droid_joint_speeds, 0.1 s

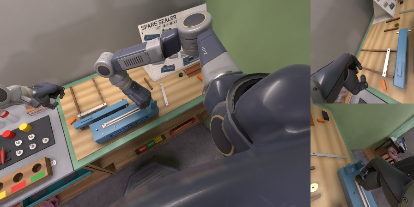R joints 19 83 -109 76 100 -104 -158, 406 -150 114, 0 0 -100, -80 -60 0, 1, tips 15 35 124, 16 58 125, 7 43 74, -10 40 67, -21 39 60. L joints 46 72 -90 76 83 -50 -19, 583 170 135, 0 0 -100, -71 71 0, 8, tips 17 -30 106, 18 -63 107, 7 -43 74, -10 -40 66, -21 -39 59. Torso joints 616. Base. Head -30 60. Camera 93 -32 681, 43 -25 -87, -50 -87 0

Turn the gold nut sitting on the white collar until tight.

[-0.14, 0.14, -0.21, 0.24, -0.24, 0.10, -0.51, 0.99, 0.000, 0.000, 0.000, 0.000, 0.000, 0.000, 0.000, 0.000, 0.000, 0.000, 0.000, 0.000, 0.000, 0.000, 0.000, -0.01, 0.03, 0.02, 0.01, 0.02, -0.03, 0.01, 0.91, 0.000, 0.000, 0.000, 0.000, 0.000, 0.000, 0.000, 0.000, 0.000, 0.000, 0.000, 0.000, 0.000, 0.000, 0.000, -0.019, 0.000, 0.000, 0.00, 0.00, 0.00]
